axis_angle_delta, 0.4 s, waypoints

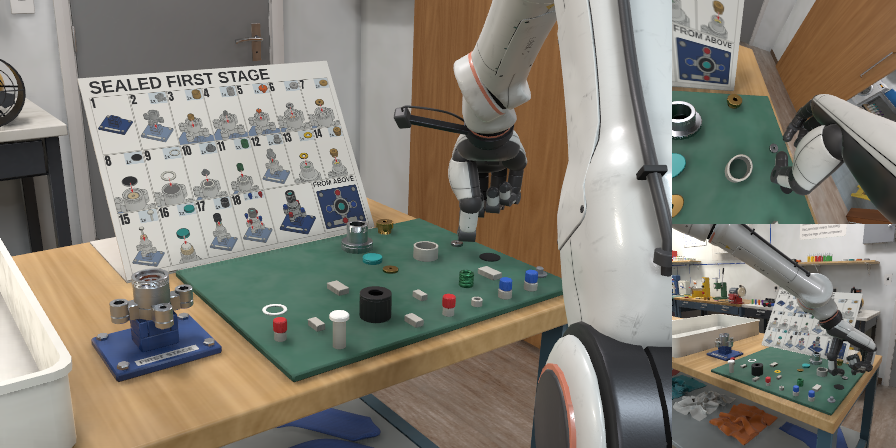R 624 -462 25, 1 0 -100, 66 -75 1, 11, tips 24 44 155, 25 89 156, 9 62 105, -14 57 94, -30 55 84. Base. Camera -97 340 406, 75 -57 -32, -61 -80 0

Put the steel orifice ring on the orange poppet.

position: 0.1 0.2 0.1; gripper: 1.0; thumb: 0.0 0.0 0.0; index: 0.0 0.0 0.0; middle: 0.0 -0.1 0.1; ring: 0.0 0.0 -0.1; little: 0.1 0.0 -0.1
base: 0.0 0.1 0.0
